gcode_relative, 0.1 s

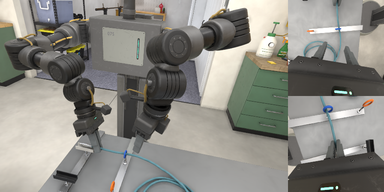R 570 64 51, 21 37 -90, 97 1 23, 6. L 586 219 142, -7 -21 -98, -96 28 1, 56. Camera 977 285 514, -86 -16 -48, -22 97 7

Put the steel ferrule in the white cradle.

T1 G91 G1 X0.3 Y-0.3 Z-1.4 A0.0 B0.0 C0.0 S0.0
T2 G91 G1 X0.0 Y-0.1 Z0.0
